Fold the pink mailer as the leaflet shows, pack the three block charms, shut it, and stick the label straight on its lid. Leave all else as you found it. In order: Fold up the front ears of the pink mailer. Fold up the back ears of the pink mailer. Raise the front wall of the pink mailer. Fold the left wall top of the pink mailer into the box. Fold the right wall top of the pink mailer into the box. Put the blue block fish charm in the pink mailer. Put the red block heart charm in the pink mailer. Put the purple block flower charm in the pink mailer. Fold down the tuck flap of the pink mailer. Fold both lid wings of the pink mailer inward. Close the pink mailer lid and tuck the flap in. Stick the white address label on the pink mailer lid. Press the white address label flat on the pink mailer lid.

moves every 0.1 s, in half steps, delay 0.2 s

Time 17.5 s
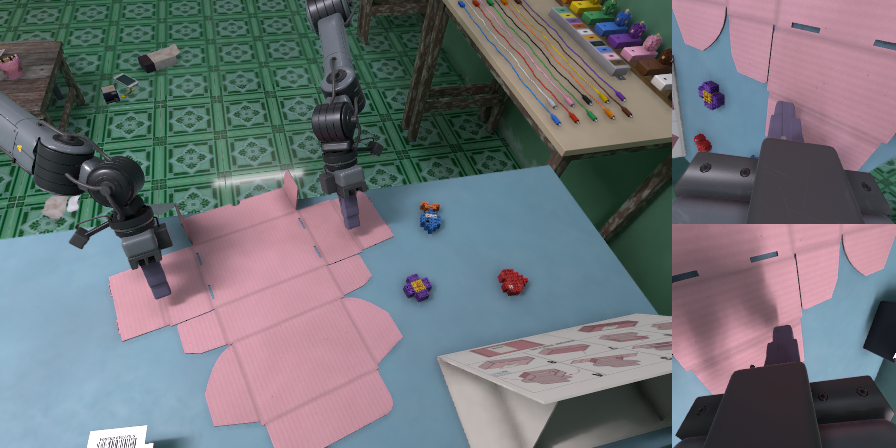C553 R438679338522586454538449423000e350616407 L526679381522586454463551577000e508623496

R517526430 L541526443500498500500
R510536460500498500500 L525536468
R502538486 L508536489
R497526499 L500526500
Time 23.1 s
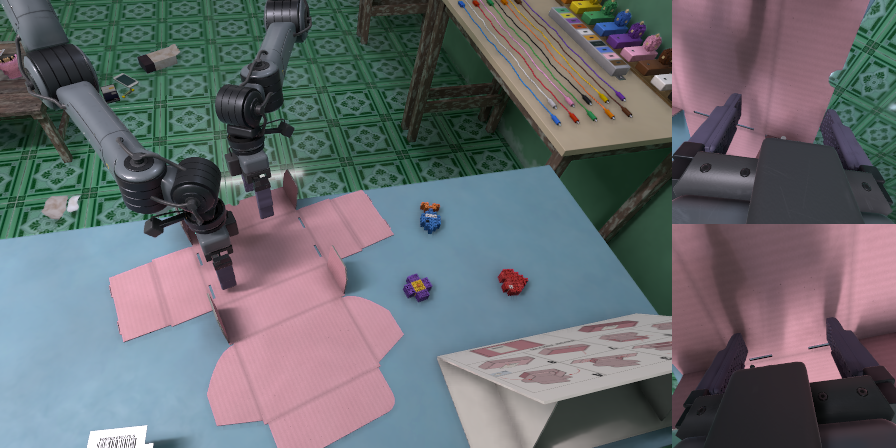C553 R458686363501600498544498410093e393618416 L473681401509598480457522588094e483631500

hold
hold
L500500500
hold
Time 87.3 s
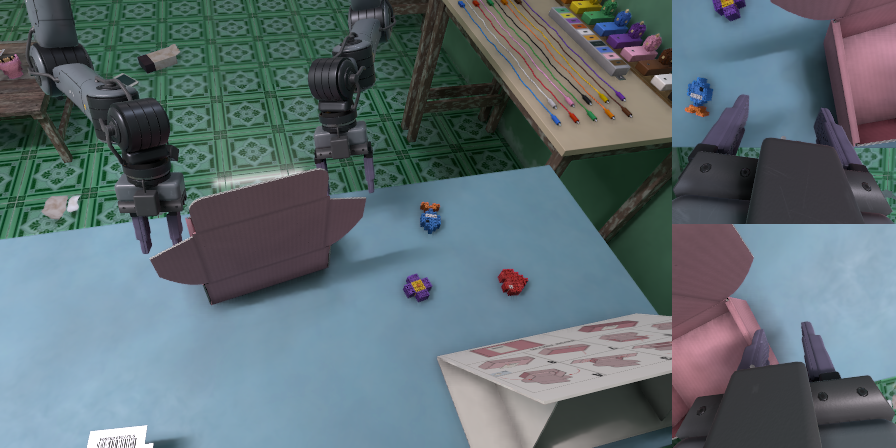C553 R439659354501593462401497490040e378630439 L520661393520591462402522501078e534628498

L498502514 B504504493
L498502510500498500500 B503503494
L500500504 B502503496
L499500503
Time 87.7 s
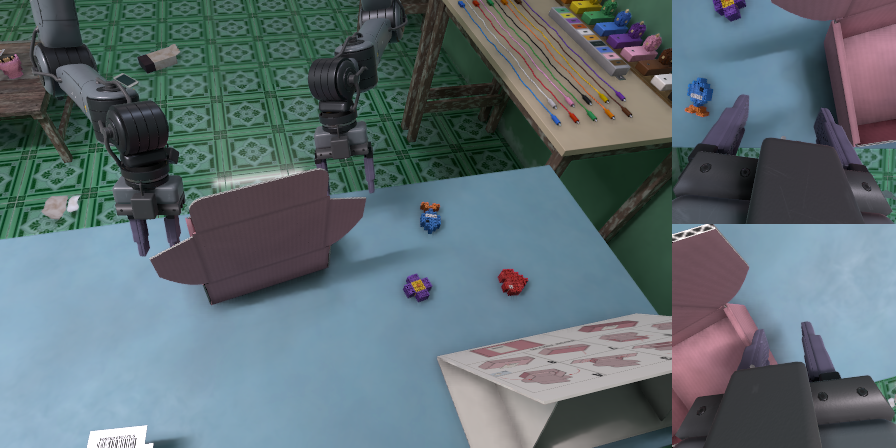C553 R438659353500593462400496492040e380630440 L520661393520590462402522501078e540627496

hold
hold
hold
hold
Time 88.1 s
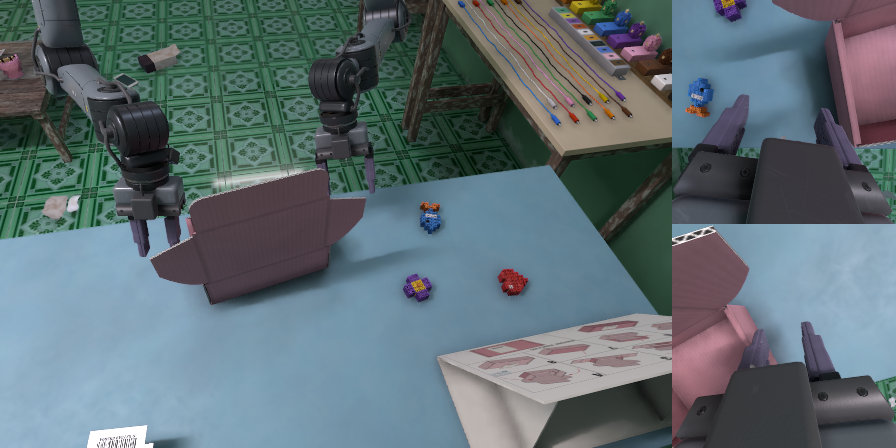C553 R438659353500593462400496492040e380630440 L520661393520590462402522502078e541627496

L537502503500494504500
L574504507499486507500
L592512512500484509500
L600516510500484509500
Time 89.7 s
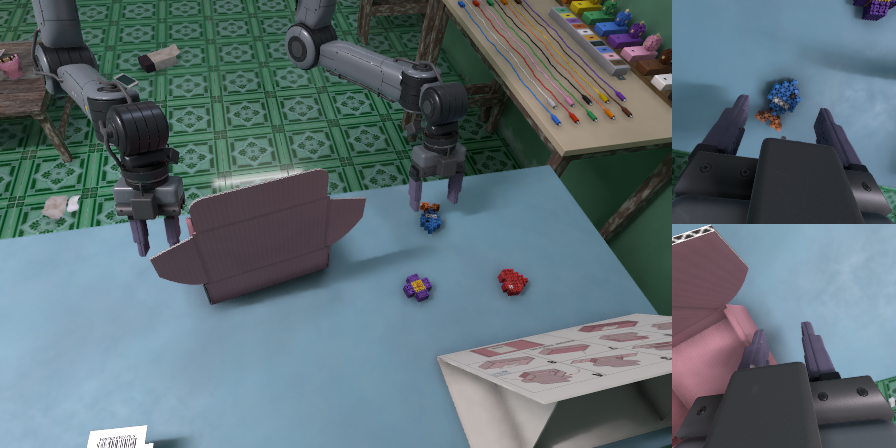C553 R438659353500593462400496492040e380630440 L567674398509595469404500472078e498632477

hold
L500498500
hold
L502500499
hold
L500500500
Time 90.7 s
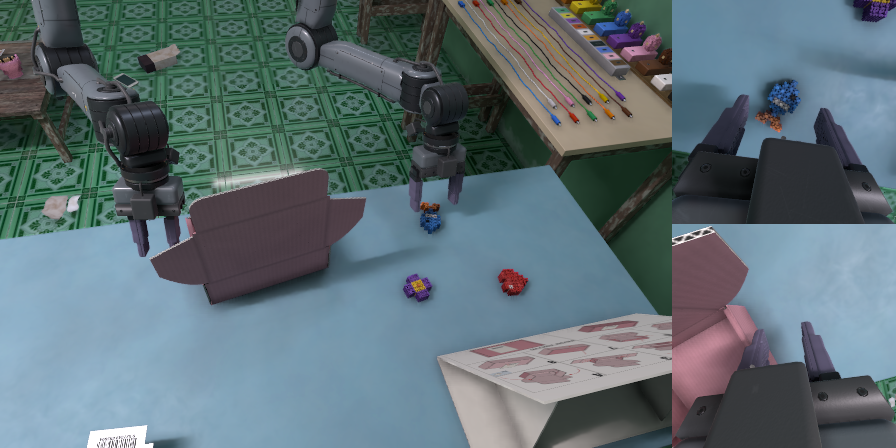C553 R438659353500593462400496492040e380630440 L567676398509595469404500472078e500632479

L500534500
L500514500500500500497
hold
L500500500500500500497
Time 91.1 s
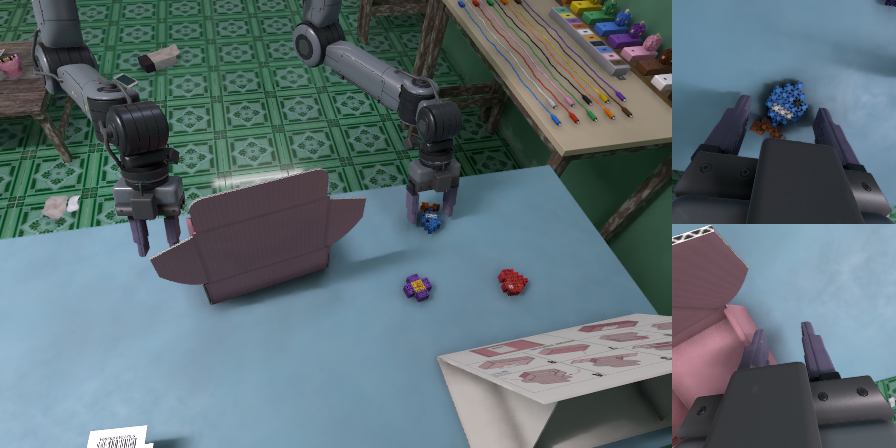C553 R438659353500593462400496492040e380630440 L567685398509595469404500472072e503633482

hold
L500500500501500502497
hold
L500500500500500500497
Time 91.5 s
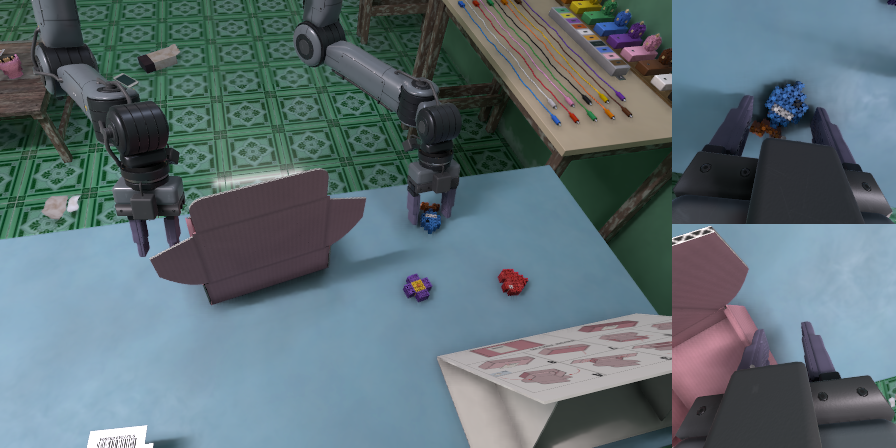C553 R438659353500593462400496492040e380630440 L567685398509595469404500472066e503633482

hold
L500500500500500500497
hold
L500500500500500500497
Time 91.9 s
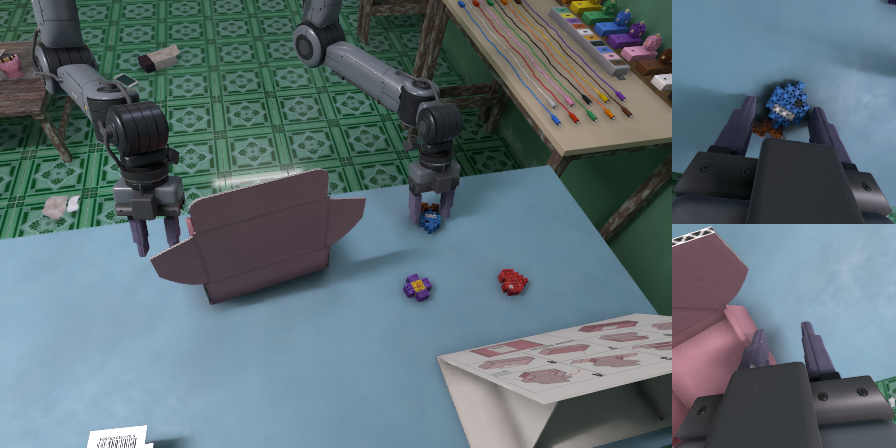C553 R438659353500593462400496492040e380630440 L567685398509595469404500472060e503633481

hold
L500500500500500500497
hold
L500500500500500500497
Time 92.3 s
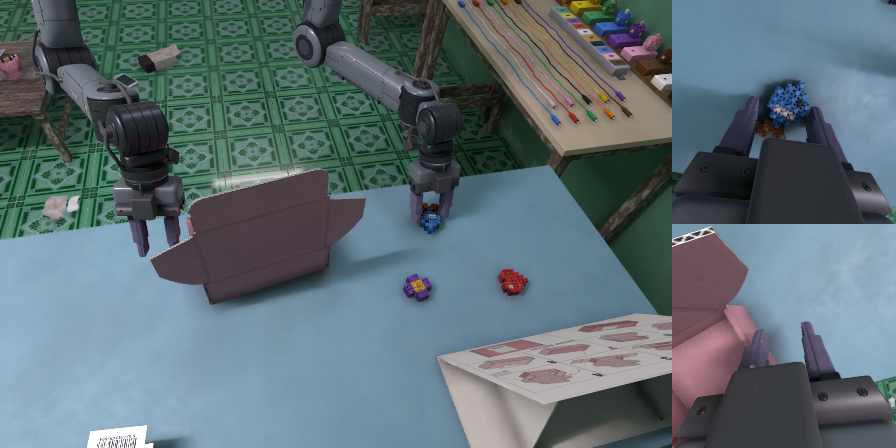C553 R438659353500593462400496492040e380630440 L567685398509595469404500472057e503633481

hold
L500500500500500500497
hold
L500500500500500500497
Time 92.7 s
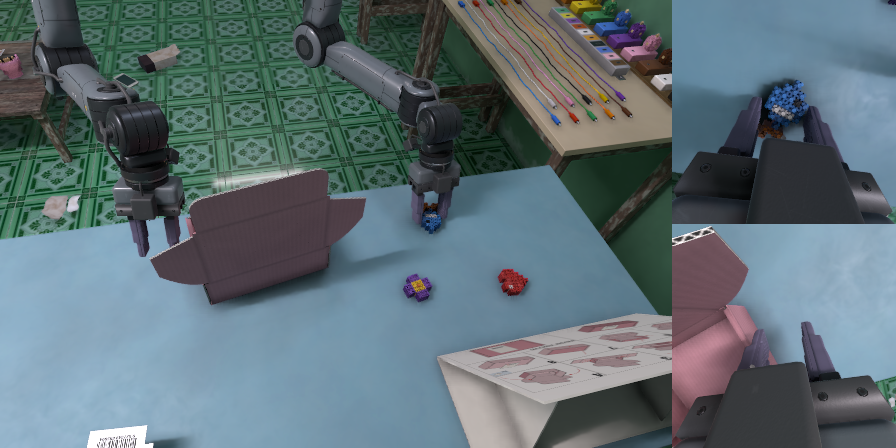C553 R438659353500593462400496492040e380630440 L567685398509595469404500472048e503633481

hold
L500500500500500500497
hold
L500500500500500500497
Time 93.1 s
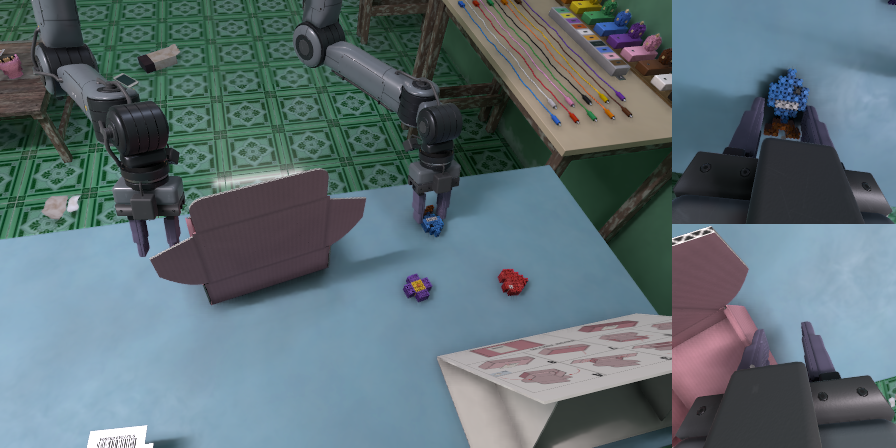C553 R438659353500593462400496492040e380630440 L567685398509595469404500472042e503633481

hold
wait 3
L497468499493500494500
L495434498489500490500
L480416494488502488500
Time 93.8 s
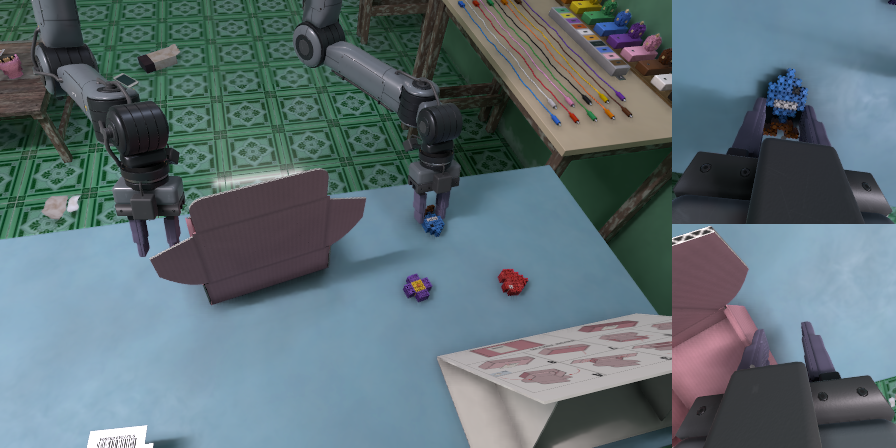C553 R438659353500593462400496492040e380630440 L567682398511594467404501472041e501632482

L464412486487504486500
L441430477489506490500
L419452470492506493500
L406472465496506495500
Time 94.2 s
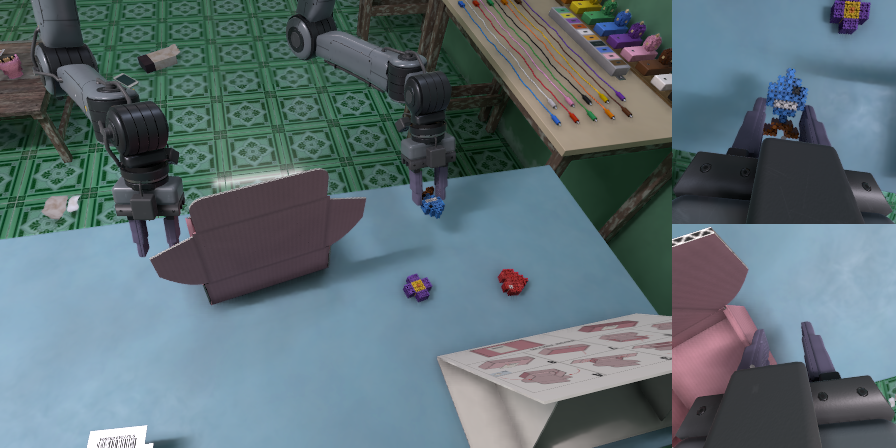C553 R438659353500593462400496492040e380630440 L559665395518589458404507474041e499632491

L400488466499506498500
L397494465500506500500
L396494463499506498500
L399496464499506498500
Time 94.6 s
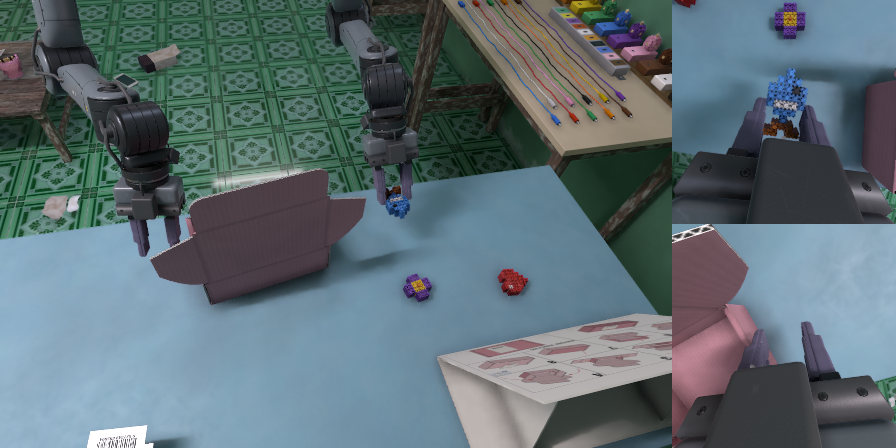C553 R438659353500593462400496492040e380630440 L537661387518588456403509478041e526630500

L401496465500506500500
L401494463500506500500
L398494462500506500500
L401498463500508500500
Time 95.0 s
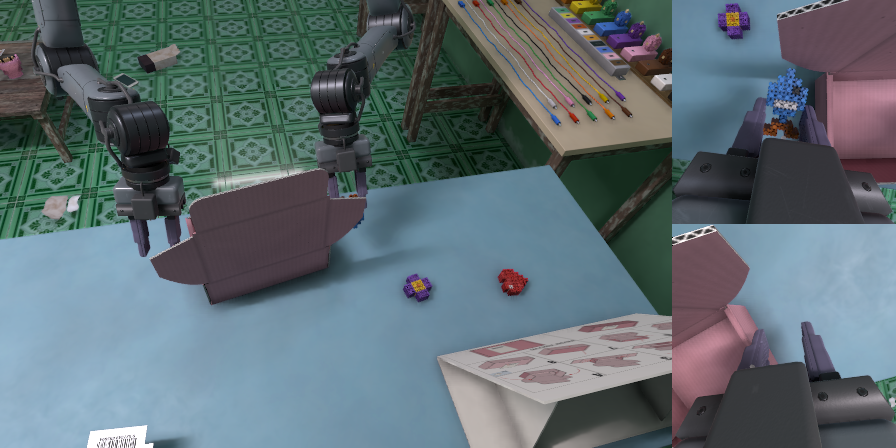C553 R438659353500593462400496492040e380630440 L515660380518588455402511482041e545626484

L403508464503508501500
L415536470507506506500
L431562475510504511500
L458582487513502514500
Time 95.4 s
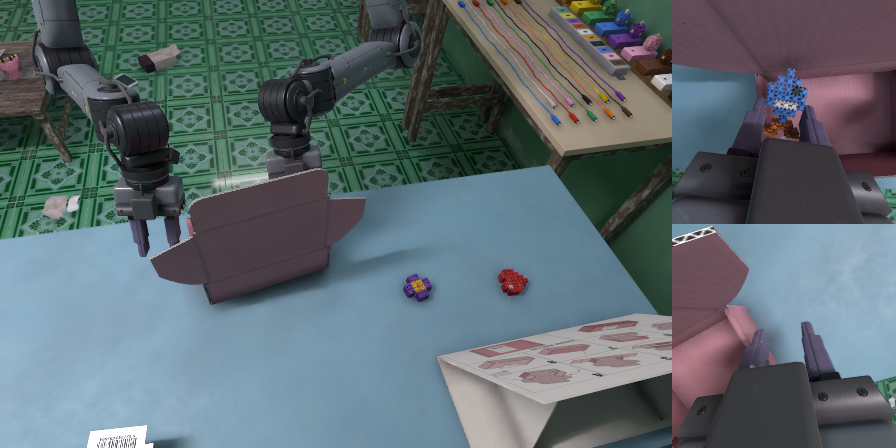C553 R438659353500593462400496492040e380630440 L494663372515589457401510487041e540627467

L482586495515502513500
L496576500512502512500
L501554502509500509500
L503528501
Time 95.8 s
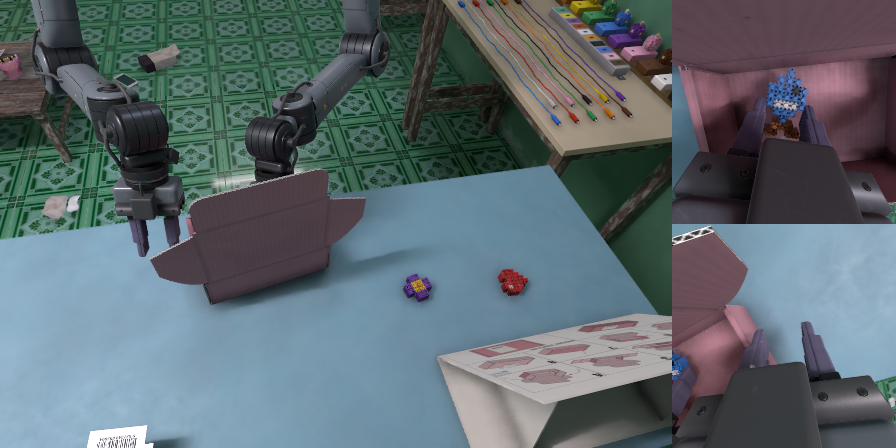C553 R438659353500593462400496492040e380630440 L488680370505594466401502489041e525631470

L502508499
L502500499
hold
L500500500500500500516
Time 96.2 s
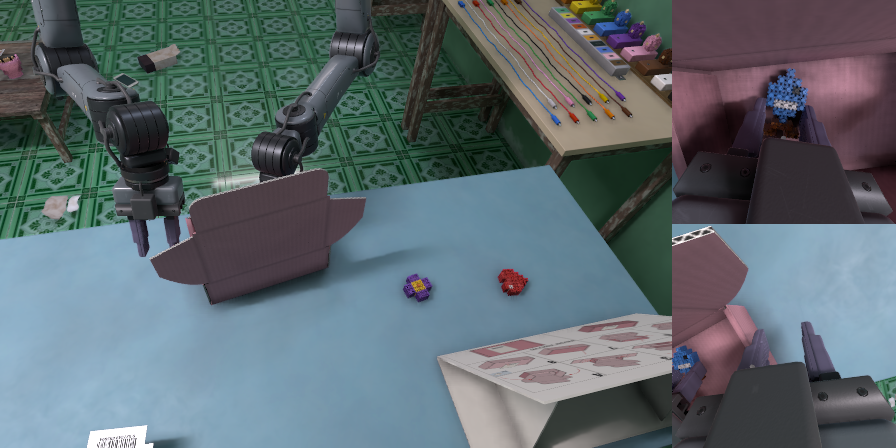C553 R438659353500593462400496492040e380630440 L488684370504595468401500489041e522632471

hold
hold
hold
hold
hold
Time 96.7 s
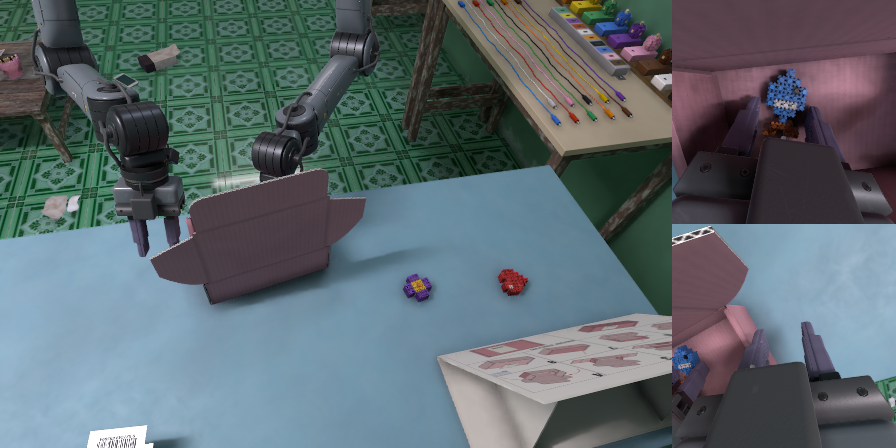C553 R438659353500593462400496492040e380630440 L488684370504595468401500489057e522632471

L500494500
L500466500496500495500
L502434499492500488527
L510412502489500485500
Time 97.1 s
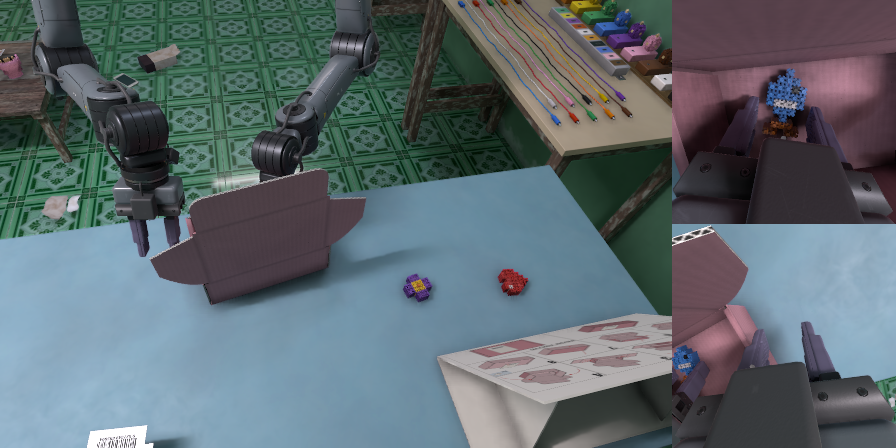C553 R438659353500593462400496492040e380630440 L488681370505594466401501489057e524631471

L519402507488500484500
L543414520490498485500
L567434530493496490500
L586462537496490495500
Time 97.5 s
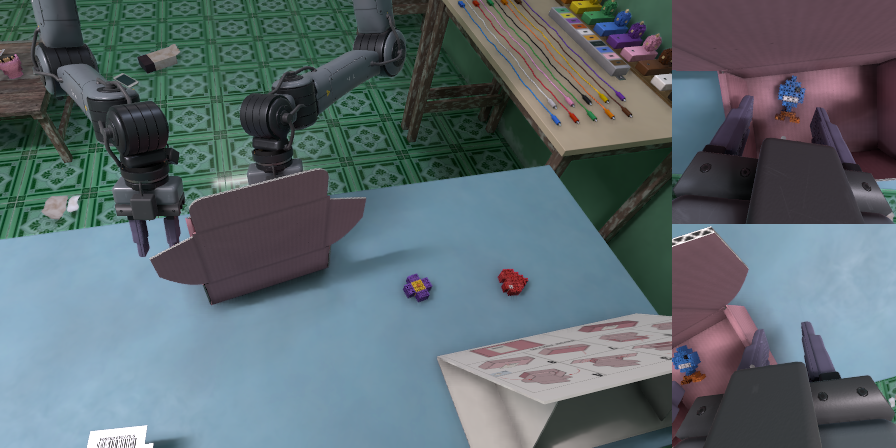C553 R438659353500593462400496492040e380630440 L493661372516590459401512488083e540626465

L598486542497484499500
L600496543496482502500e525496585
L600500543497482504500e508498591
L600502543499482503500e496498588
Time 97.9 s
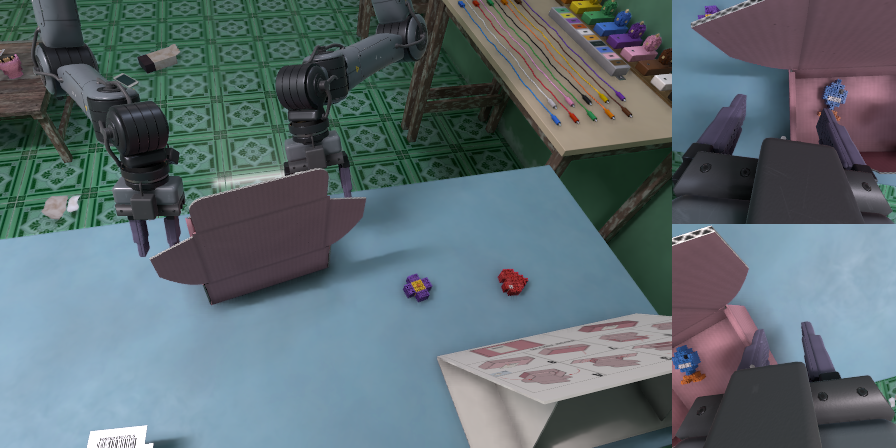C553 R438659353500593462400497492040e380630440 L513656381521588458403512478084e548625480

L600500539499482503500e477502582
L601500532497482504500e453510569
L603502522497480504500e430516549
L606502503498480501500e419522512
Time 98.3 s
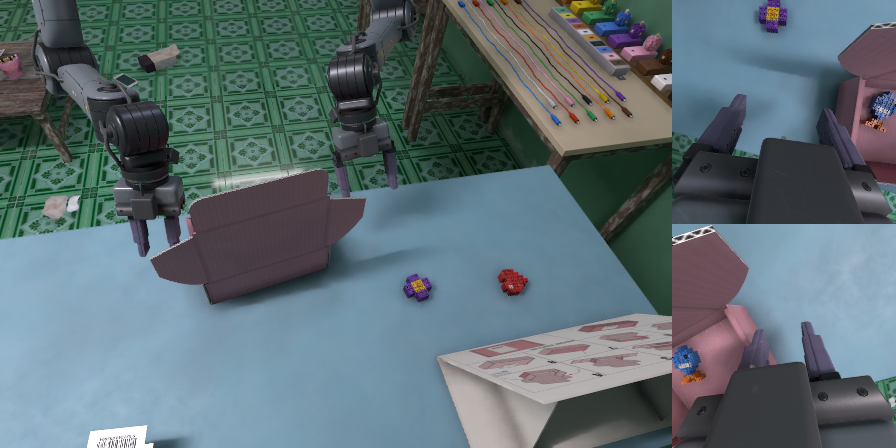C553 R438659353500593462400497492040e380630440 L536656390524588460407509465084e541626499

L608502484498482501500e428524470
L604504464499482503500e453522438
L595504448499480503500
L593502440499480503500
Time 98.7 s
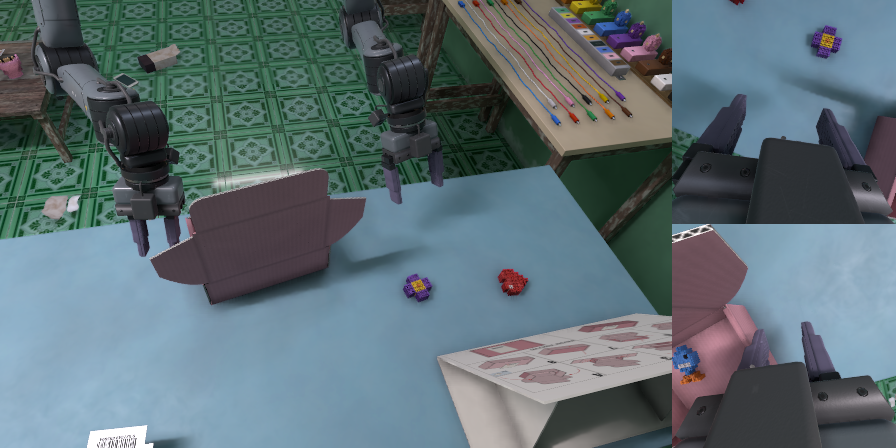C553 R438659353500593462400496492040e380630440 L559657388527589462413506452084e524631494

L592502438499482503500
L590502437499482503500
L588504438499482503500
L590506437499482503500
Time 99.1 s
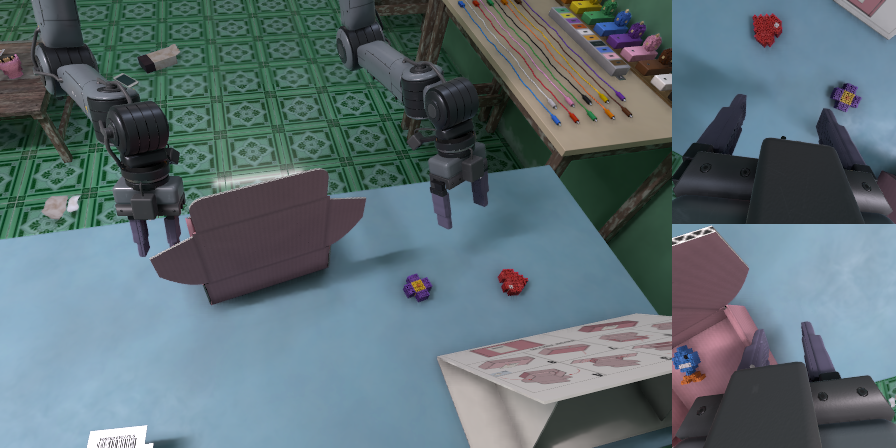C553 R438659353500593462400496492040e380630440 L579658375530589466420504440084e528631474

L588512438500480504500
L578532445503480507500
L564554454505482511500
L538566473509482514500
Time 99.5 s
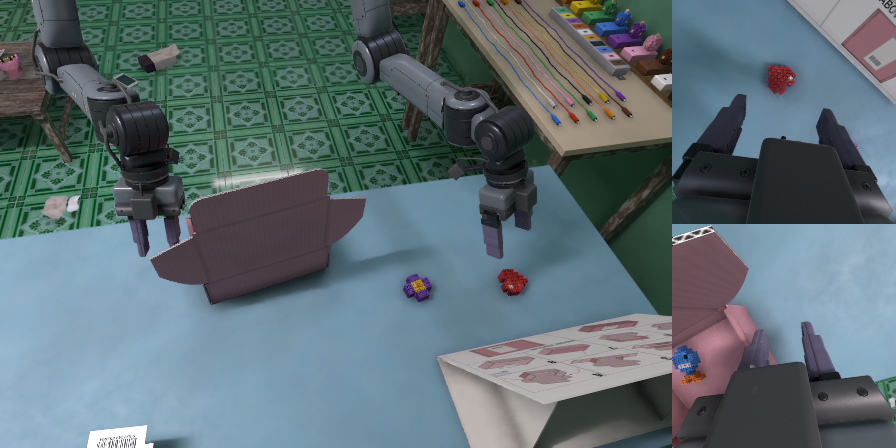C553 R438659353500593462400496492040e380630440 L599662362531591472430502429084e537625456

L515564489509484514500
L503540496505490506500
hold
L500500500
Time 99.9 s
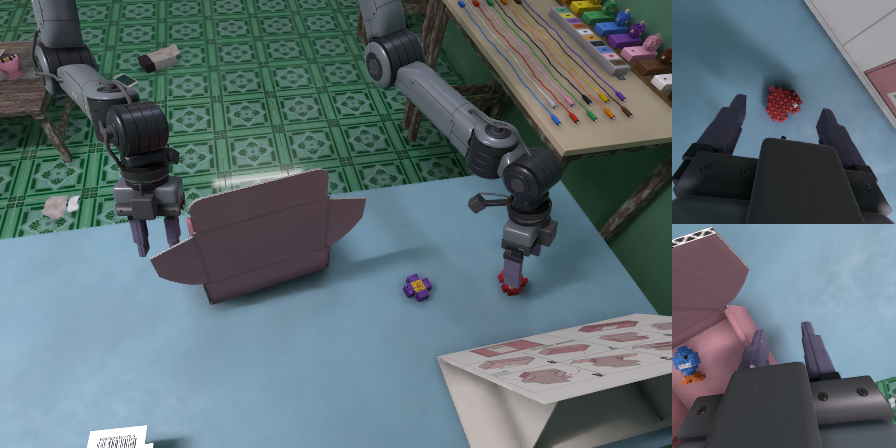C553 R438659353500593462400496492040e380630440 L604674359525595480438500421084e540619445

L500500500500500500500
L500504500500500500497
L499526498
L498548496500500500496
L498552496
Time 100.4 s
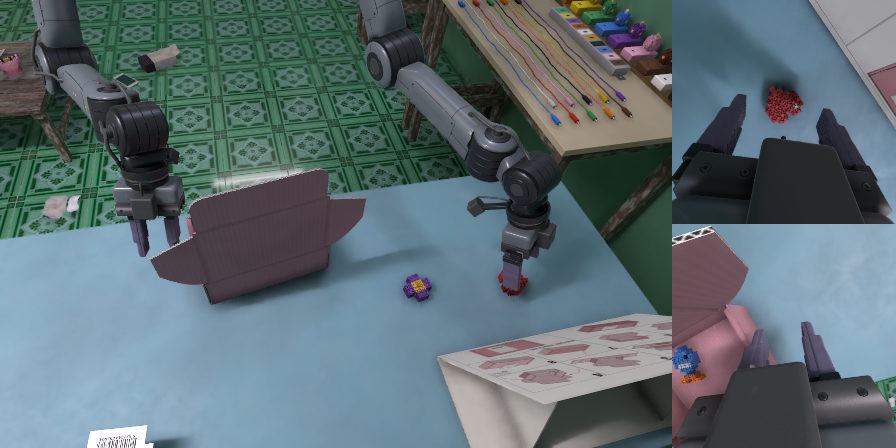C553 R438659353500593462400496492040e380630440 L604675359526594480439500421084e540619445

L500544496500502500497
L501524497
L500506500500500500497
hold
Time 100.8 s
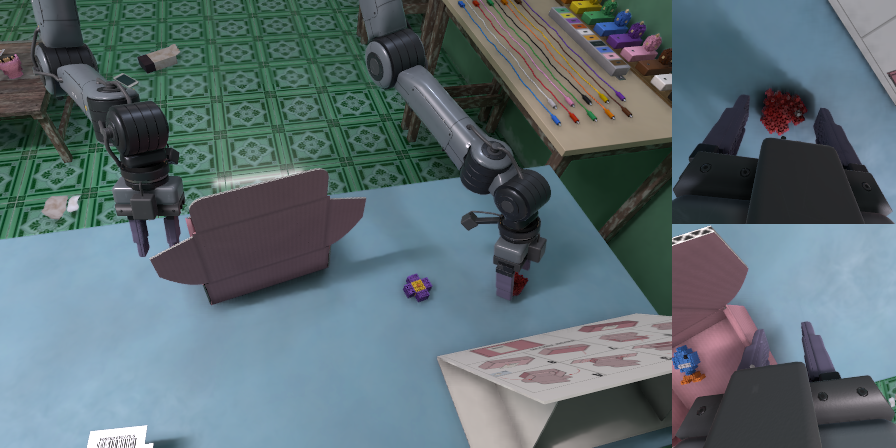C553 R438659353500593462400496492040e380630440 L604685358525595480438500422077e541618443

L500500500500500500497
hold
L500500500500500500497
L500500500
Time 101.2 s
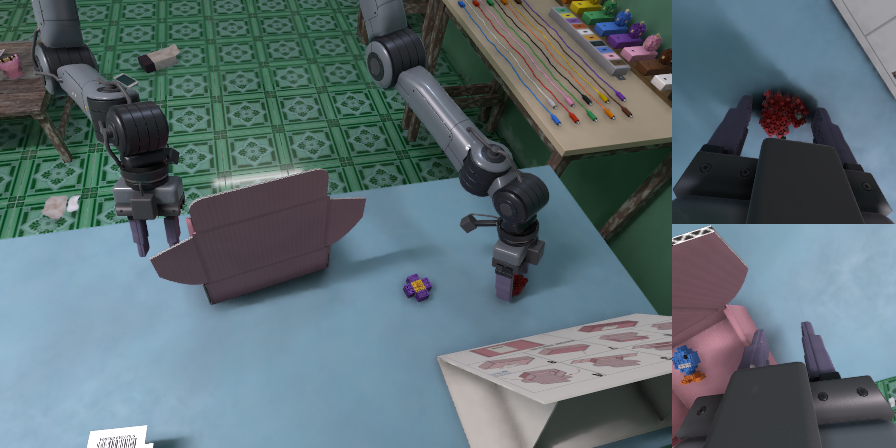C553 R438659353500593462400496492040e380630440 L604685358526595480438500421071e541618443

L500500500500500500497
hold
L500500500500500500497
hold
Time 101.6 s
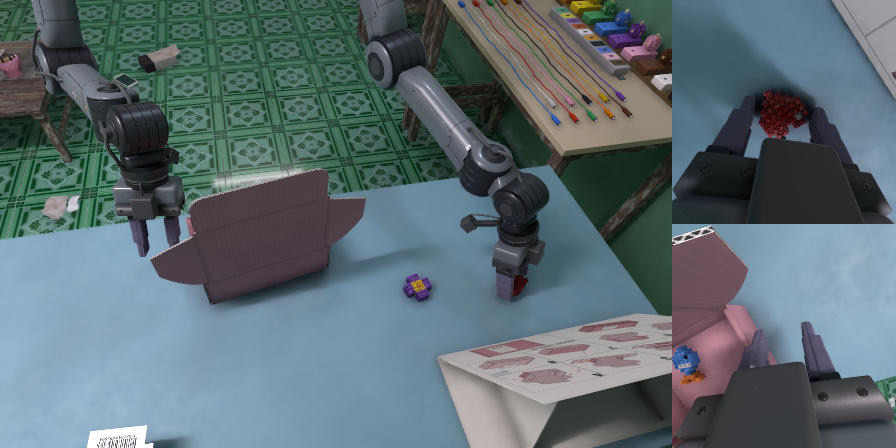C553 R438659353500593462400496492040e380630440 L604685358525595480438500421065e541618443

L500500500500500500497
hold
L500500500500500500497
hold
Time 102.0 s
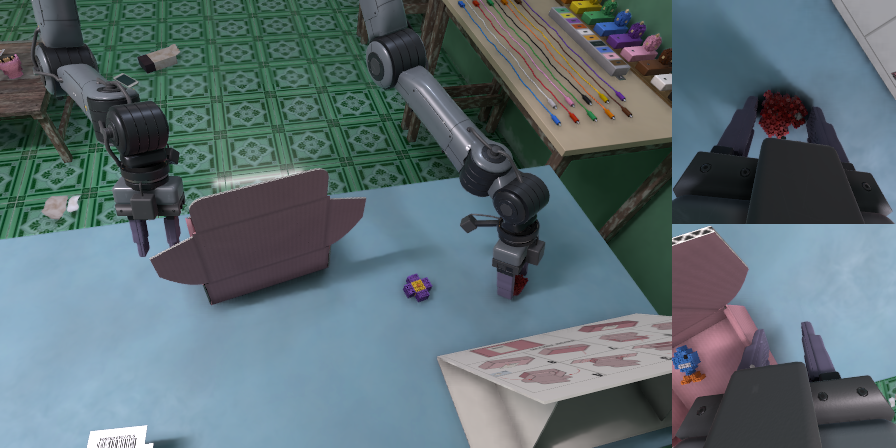C553 R438659353500593462400496492040e380630440 L604685358526595480438500421059e541618443

L500500500500500500497
hold
L500500500500500500497
hold
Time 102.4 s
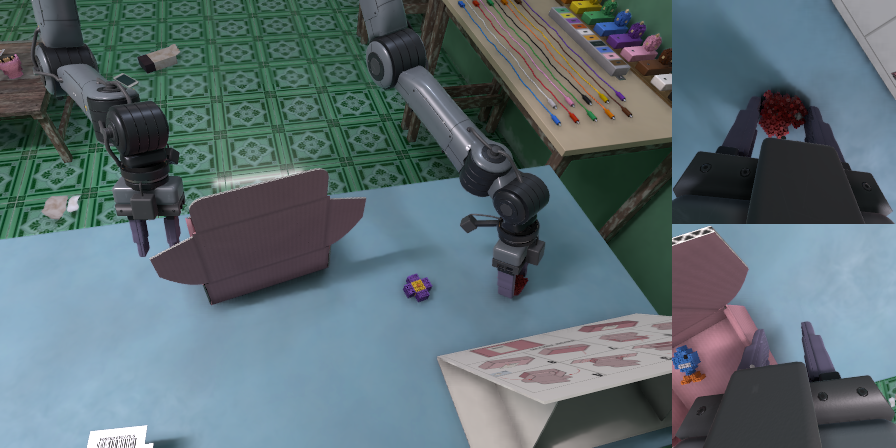C553 R438659353500593462400496492040e380630440 L604685358526595480438500421053e541618443

hold
hold
L498468501496500495500
L492436506490500489500
L470428521490502487500
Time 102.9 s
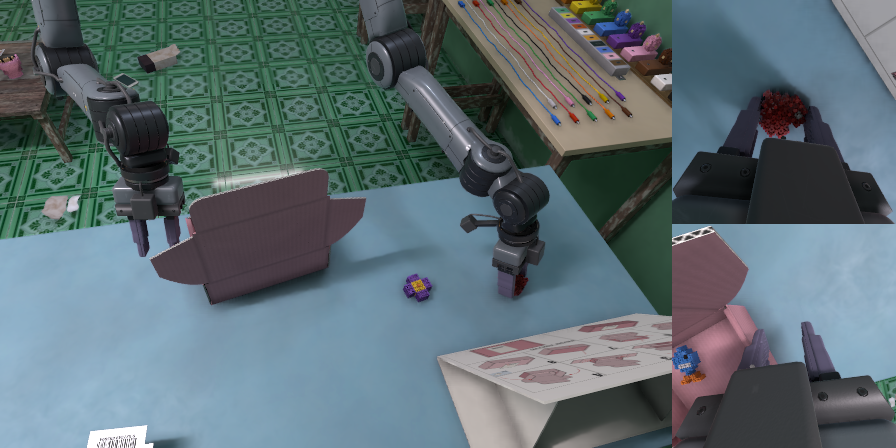C553 R438659353500593462400496492040e380630440 L604685358526594480438500421052e540619444

L448432536490504489500
L429448547494508492500
L419468554497510493500
L415482558500512496500
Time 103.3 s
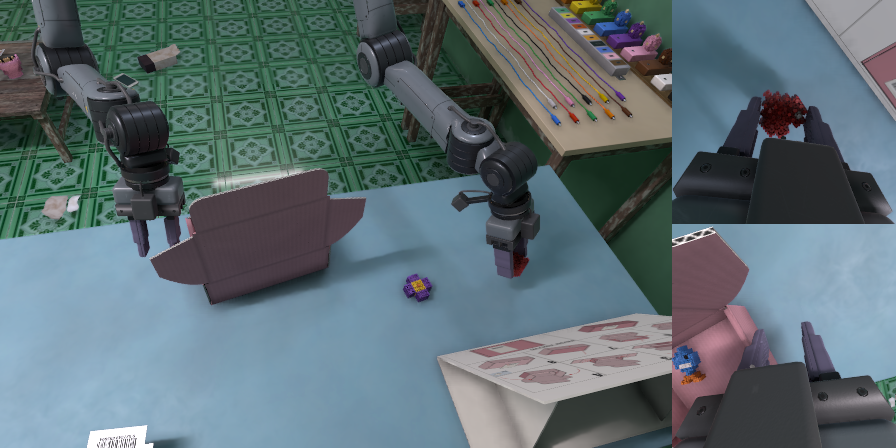C553 R438659353500593462400496492040e380630440 L596669363534590472436500423052e534627460

L412490562501512497500
L413490559499512498500
L413490559501512497500
L413490559501512497500
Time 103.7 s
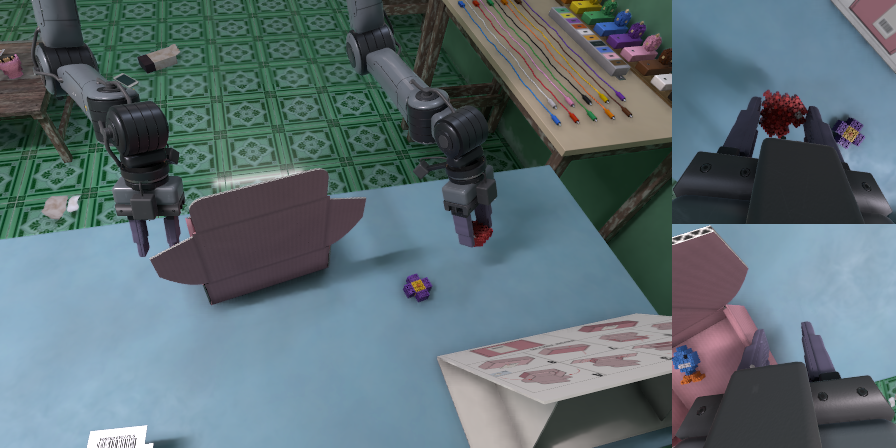C553 R438659353500593462400496492040e380630440 L580665374534589469431501428052e531630475

L412490557501512497500
L408490548501512497500
L403492537501512497500
L398494522501512497500
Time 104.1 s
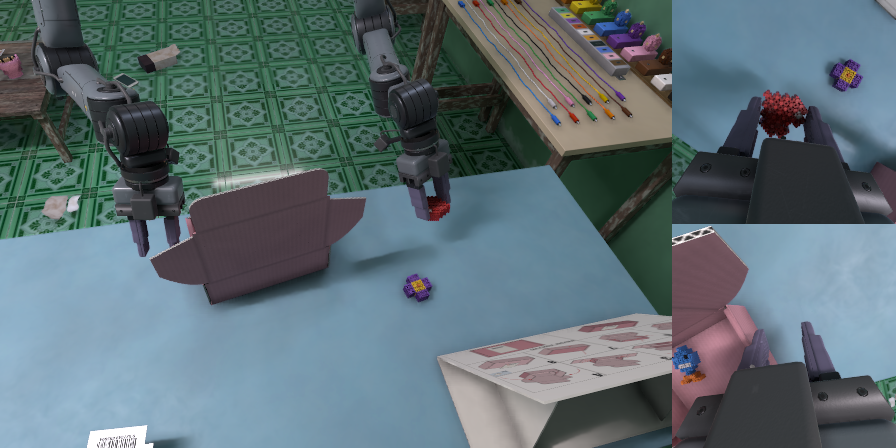C553 R438659353500593462400496492040e380630440 L560663387533588465424503435052e535629494

L395496508502512499500
L396498492502512499500
L396500481502512499500
L398502476502510499500
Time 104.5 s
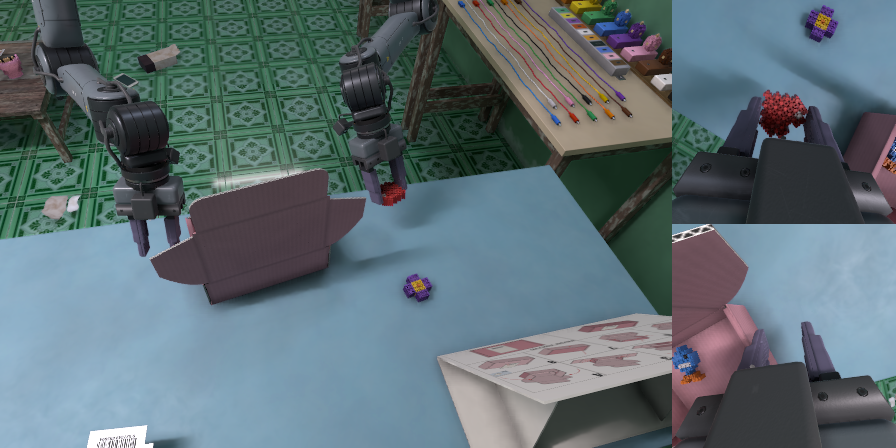C553 R438659353500593462400496492040e380630440 L535661392532587463418505443052e561617488

L397502474503510501500
L396500472503512501500
L396500472502514499500
L399498473502512499500
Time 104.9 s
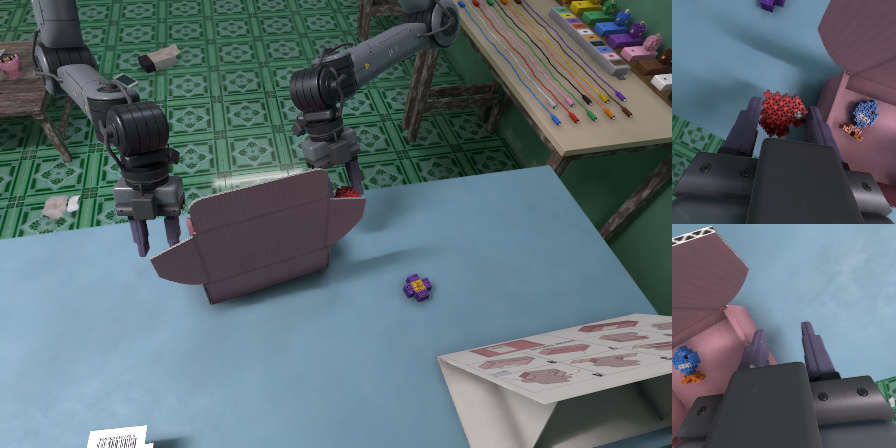C553 R438659353500593462400496492040e380630440 L513661387529587461414507450052e559617468

L399498473503512501500
L397502474503510501500
L399510475503510501500
L409530477504506505500
